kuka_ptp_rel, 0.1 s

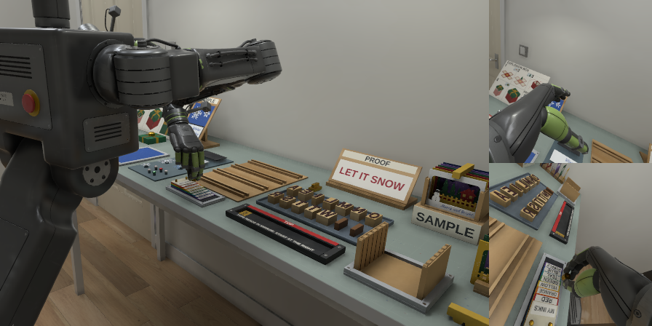R joints 96 14 -113 110 -73 101 30, 315 -107 890, -1 -1 -100, -45 -89 1, 6, tips 15 37 124, 24 61 126, 7 55 125, -10 42 56, -22 42 51. L joints 42 29 -8 135 34 -88 79, 495 152 1175, 51 -69 -51, -86 -43 -26, 96, tips 15 12 123, 21 -106 124, 4 -106 125, -13 -107 122, -28 -104 102. Torso joints 412. Base. Camera -461 -714 1229, 83 48 -30, 51 -86 4

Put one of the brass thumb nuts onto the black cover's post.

R: PTP_REL {A1 0.82, A2 -3.47, A3 -0.29, A4 -0.55, A5 -2.58, A6 0.28, A7 -5.67}
R: GRIP(0.0)
L: PTP_REL {A1 0.12, A2 -0.02, A3 -0.04, A4 -0.02, A5 0.01, A6 -0.09, A7 0.03}
